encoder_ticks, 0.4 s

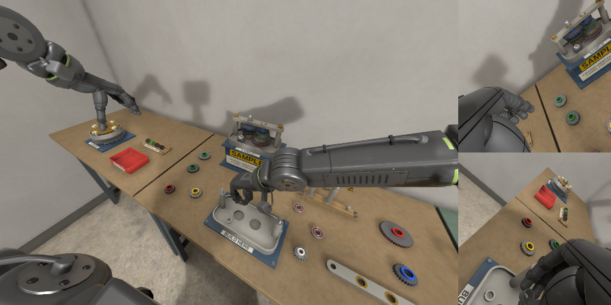R joints 118 13 -116 113 92 -28 27, 396 109 180, 0 0 -100, 26 97 0, 7, tips 13 27 104, 20 46 105, 5 47 105, -8 36 47, -18 35 43. L joints 41 124 -18 113 118 -67 10, 366 439 394, 0 0 -100, -100 0 0, 81, tips 13 10 103, 18 -89 104, 3 -90 105, -11 -90 102, -24 -88 86. Torso joints 769. Base. Camera 135 36 571, 72 30 -62, 39 -92 0
3391,2196,723,3334,3091,1734,2355,7,13,27,104,20,46,105,5,47,105,-8,36,47,-18,35,43,2515,3454,1839,3328,3394,1287,2160,81,13,10,103,18,-89,104,3,-90,105,-11,-90,102,-24,-88,86,769,0,0,2048

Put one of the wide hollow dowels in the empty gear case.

3398,2203,721,3348,3081,1738,2367,0,14,35,102,19,41,104,5,43,103,-8,35,48,-18,35,43,2524,3461,1839,3338,3397,1285,2165,81,13,10,103,18,-89,104,3,-90,105,-11,-90,102,-24,-88,86,769,57,38,2109
